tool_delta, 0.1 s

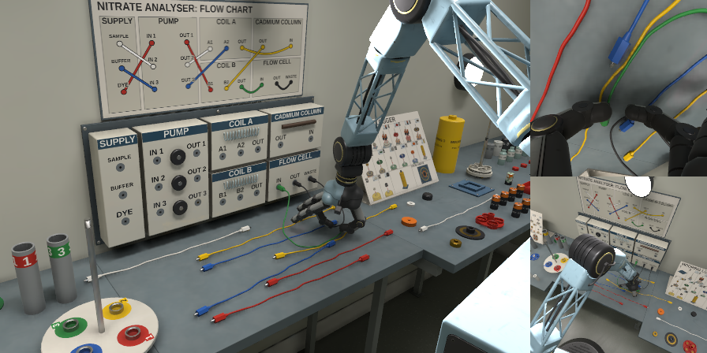R 238 630 1185, -3 97 22, -94 -11 33, 17, tips 0 -21 158, 30 124 157, 0 19 160, -30 125 157. Base. Camera 652, 1 37 93, 100 -3 0

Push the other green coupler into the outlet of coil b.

R484506493506502499499t500501500i500500500m500500500r500500500 B500500500
